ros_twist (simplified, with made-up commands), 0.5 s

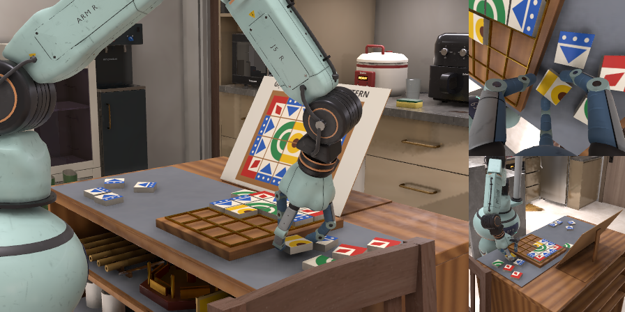R 363 -265 43, 7 42 -91, -15 -89 -42, 47, tips 0 -28 145, 30 15 146, -30 15 146. Base. Camera -385 -1038 418, 61 76 -21, 78 -63 0

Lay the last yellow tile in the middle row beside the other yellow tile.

twist: {linear: {x: 0.008, y: 0.029, z: 0.051}, angular: {x: -0.42, y: -0.41, z: 1.10}}
gripper: {position: 0.030}
thumb: {thumb_x: 0.000, thumb_y: 0.000, thumb_z: 0.000}
index: {index_x: 0.000, index_y: 0.000, index_z: 0.000}
middle: {middle_x: 0.000, middle_y: 0.000, middle_z: 0.000}
cmd_vel: {linear: {x: 0.000, y: 0.000}, angular: {z: 0.000}}
